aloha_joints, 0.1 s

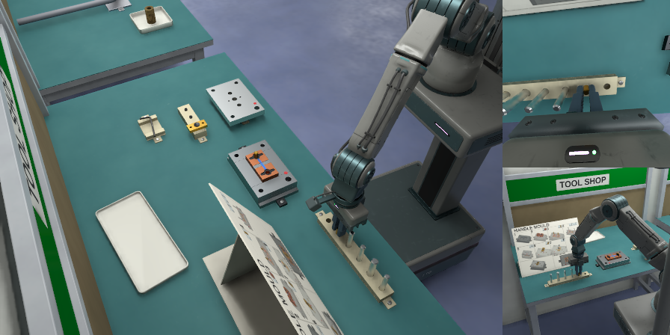R joints -28 52 -2 89 3 39 21, 570 261 37, 0 1 -100, 6 -100 -1, 10. Torso joints 557. Base. Camera 1004 726 943, -26 -61 -75, -91 41 -1
[-0.492, 0.913, -0.033, 1.554, 0.056, 0.672, 0.363, 0.09, 0.557, 0.000, 0.000, 0.000]

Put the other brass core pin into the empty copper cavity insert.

[-0.472, 0.855, -0.033, 1.564, 0.052, 0.719, 0.346, 0.00, 0.557, 0.000, 0.000, 0.000]
